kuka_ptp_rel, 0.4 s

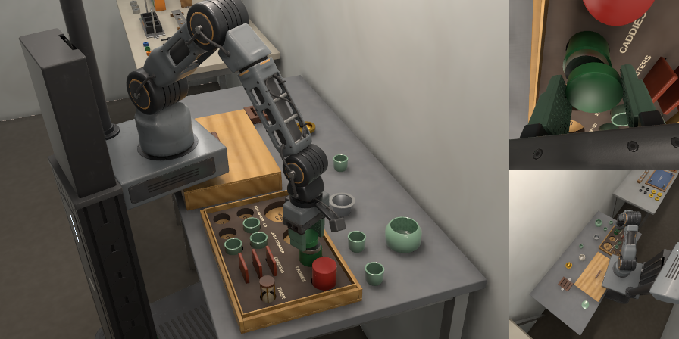R joints 72 43 104 0 33 2, 198 -430 897, 0 0 -100, -96 -27 0, 51. Torso joints 581. Base. Camera -351 -1250 1725, 39 74 -55, 86 -51 -7

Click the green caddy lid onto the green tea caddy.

PTP_REL {A1 -0.29, A2 0.47, A3 -0.54, A4 -0.02, A5 0.08, A6 0.30}
GRIP(40.6)
